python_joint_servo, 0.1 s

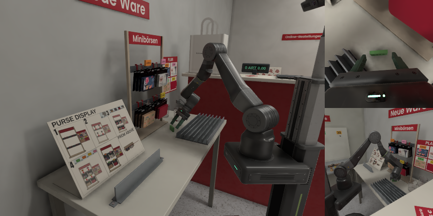R joints 59 53 79 51 52 -114, 423 -412 34, 59 22 -78, 35 -94 0, 76. Torso joints 523. Base. Camera 534 813 524, -2 -96 -29, -100 2 1
arm.servo_j([1.025, 0.932, 1.381, 0.897, 0.909, -1.982])
arm.gripper.move(0.076)
torso.move(0.523)
base.move(0.000, 0.000, 0.000)

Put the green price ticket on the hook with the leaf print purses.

arm.servo_j([1.005, 0.960, 1.373, 0.915, 0.884, -1.993])
